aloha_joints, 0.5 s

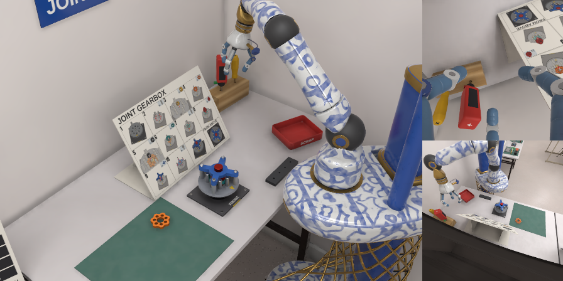R joints 37 38 -55 81 45 75 -90, 274 -496 251, 23 -5 -97, 97 -11 23, 77, tips 0 -47 147, 40 24 147, -41 23 146. Torso joints 581. Base. Camera 662 1025 1148, -16 -77 -62, -98 20 0
[0.653, 0.670, -0.969, 1.414, 0.792, 1.317, -1.578, 0.54, 0.000, -0.047, 0.147, 0.040, 0.024, 0.147, -0.041, 0.023, 0.146, 0.581, 0.000, 0.000, 0.000]

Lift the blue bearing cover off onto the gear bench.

[0.178, 0.434, -1.132, 1.786, 0.577, 1.151, -1.346, 0.55, 0.000, -0.046, 0.147, 0.039, 0.023, 0.147, -0.041, 0.023, 0.146, 0.581, 0.000, 0.000, 0.000]
